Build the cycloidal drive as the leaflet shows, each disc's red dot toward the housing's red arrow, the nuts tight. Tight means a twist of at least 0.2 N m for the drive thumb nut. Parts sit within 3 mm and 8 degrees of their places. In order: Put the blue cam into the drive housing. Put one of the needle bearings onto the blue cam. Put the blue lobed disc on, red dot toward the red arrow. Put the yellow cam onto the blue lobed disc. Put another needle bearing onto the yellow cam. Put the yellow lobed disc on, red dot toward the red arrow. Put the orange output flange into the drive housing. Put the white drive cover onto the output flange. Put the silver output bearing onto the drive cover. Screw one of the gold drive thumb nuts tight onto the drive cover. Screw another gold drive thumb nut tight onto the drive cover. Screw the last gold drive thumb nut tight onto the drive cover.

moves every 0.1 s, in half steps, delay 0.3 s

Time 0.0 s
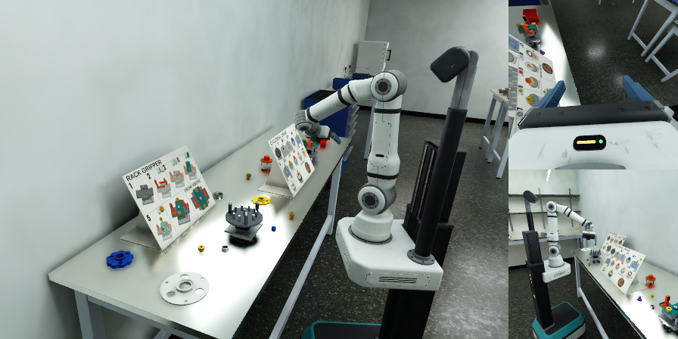C522 R589621646560554560577484438110e615543559

hold
R494502494500498500500
R482508485499492503500
R464516465497484506500
R446522446494476510500
R433530428493470511500
R429538414492466514496
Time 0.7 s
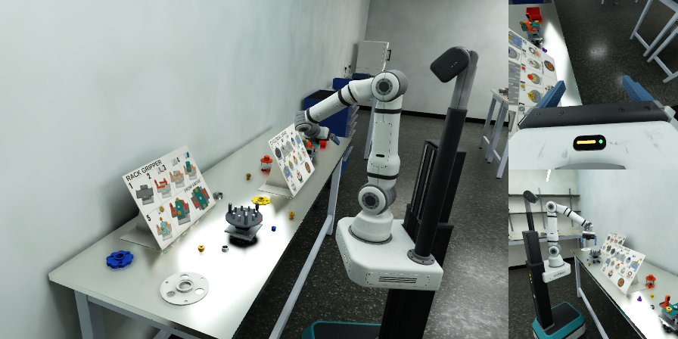C522 R586622644557555562579485441110e615543559

R433542405490462515500
R439542399487462514488
R444542396486462512500
R445542398486462512486
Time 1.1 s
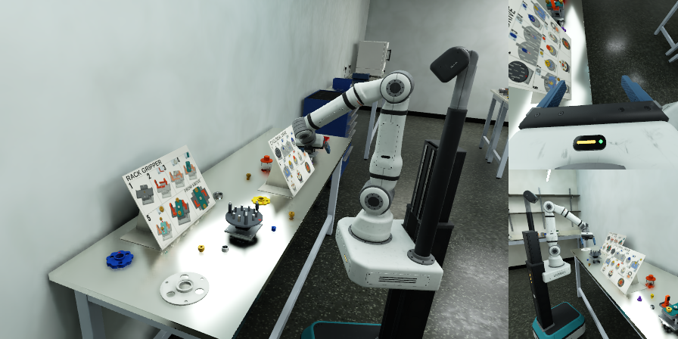C522 R572629628537562570592490461106e621542555

R438540402485464511500
R428538408483466507487
R419538413486468504500
R415538413487470501486
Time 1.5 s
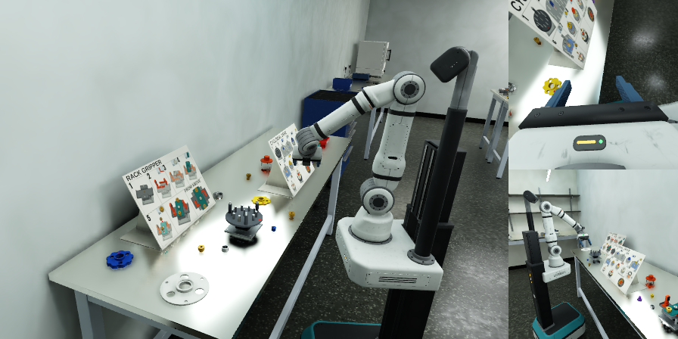C522 R560637607511570571599496488083e628543553

R416538410487472501500
R420538405487472501486
R432540406488474500500
R442546411490476499491
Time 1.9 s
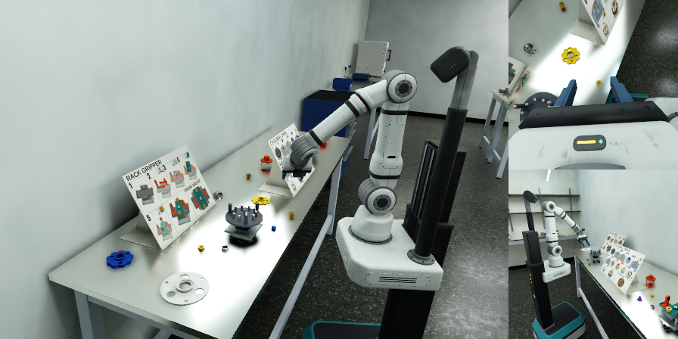C522 R543645588494576564599498511060e621542555

R456556428491480501500
R471566450494486501500
R484572472
R494574490497498499500
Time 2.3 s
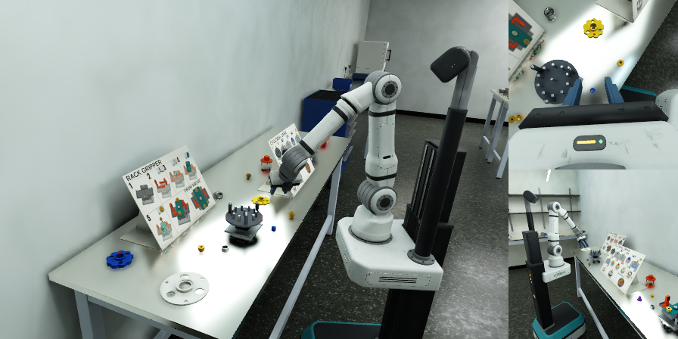C522 R529654570484581557596499529043e607543552

R499560498
R502540499
R502522499
hold
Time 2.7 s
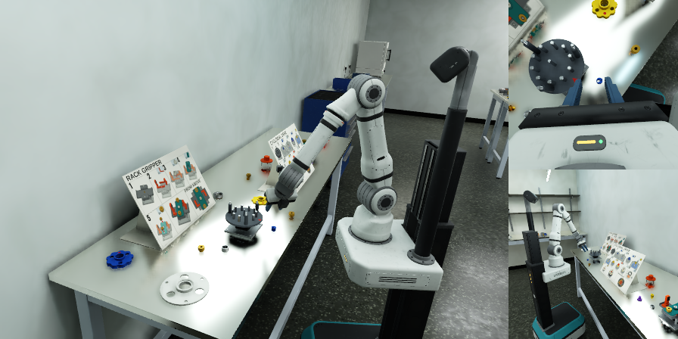C522 R526669565482582555595499532043e593546548

hold
hold
hold
R501516509
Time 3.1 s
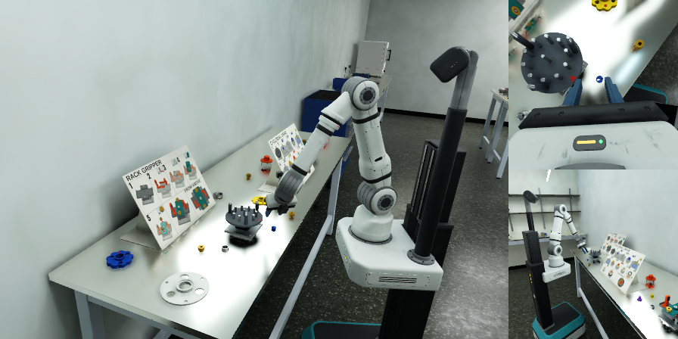C522 R526673565481582554595500533043e588548546

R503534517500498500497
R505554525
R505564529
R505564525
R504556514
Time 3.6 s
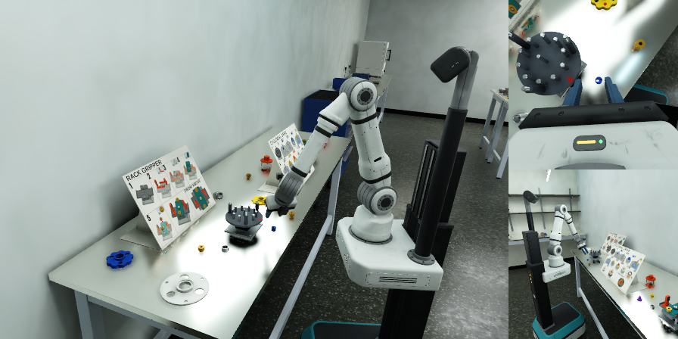C522 R527676566481582554594500533041e586549546

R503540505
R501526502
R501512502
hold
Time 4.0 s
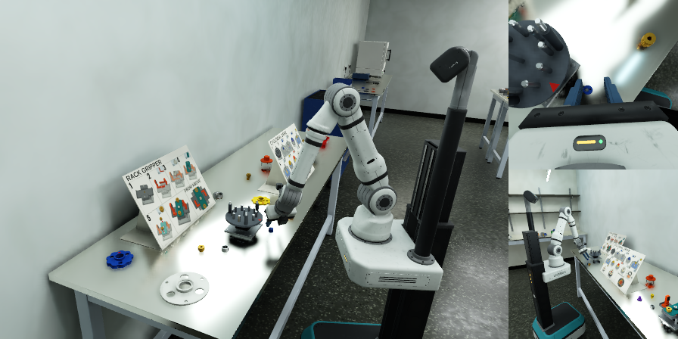C522 R528689571481582554594500533040e573555546

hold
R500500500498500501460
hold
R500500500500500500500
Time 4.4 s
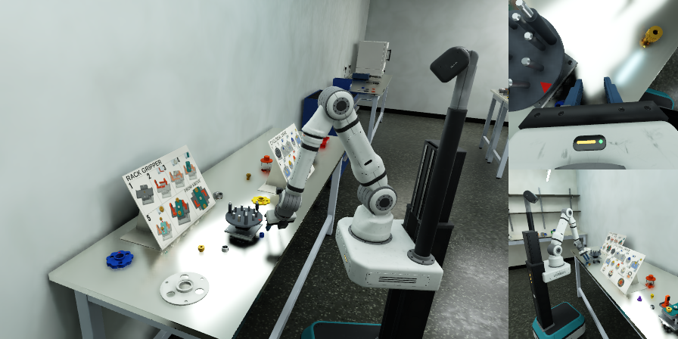C522 R528693572481582554594500533040e569557545

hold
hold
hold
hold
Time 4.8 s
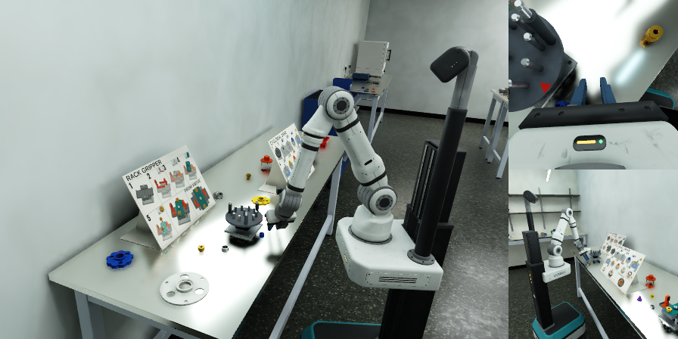C522 R528693572481582554594500533020e570557545

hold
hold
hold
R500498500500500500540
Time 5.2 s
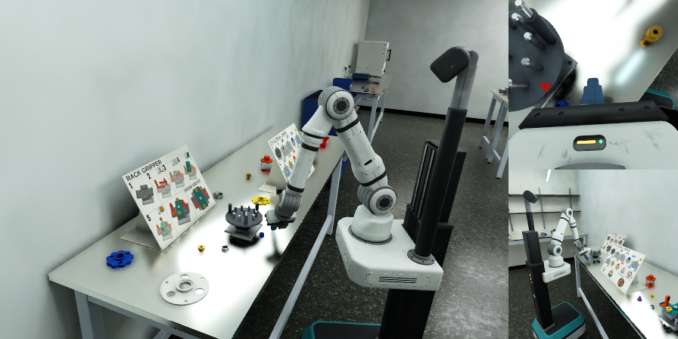C522 R528693572481582554594500533000e570557545

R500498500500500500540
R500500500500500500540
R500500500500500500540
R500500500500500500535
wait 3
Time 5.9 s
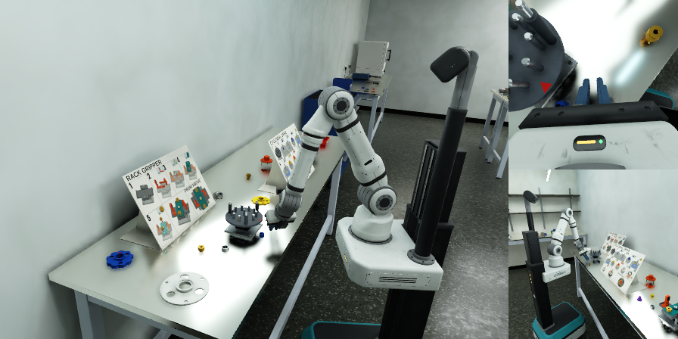C522 R528693572481582554594500533017e570557545

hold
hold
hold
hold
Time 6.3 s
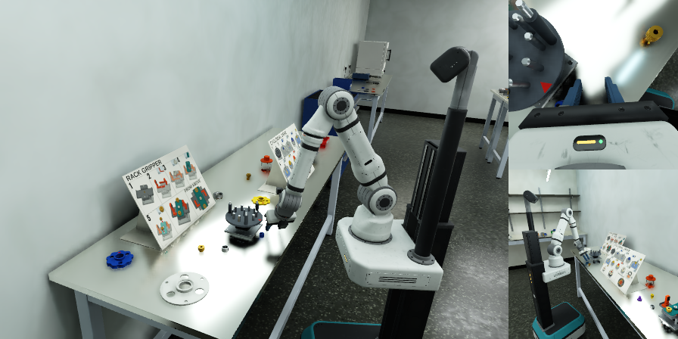C522 R528693572481582554594500533043e570557545

R500486500
R500472500
R501456502
R501448502
R503452501
R502466499
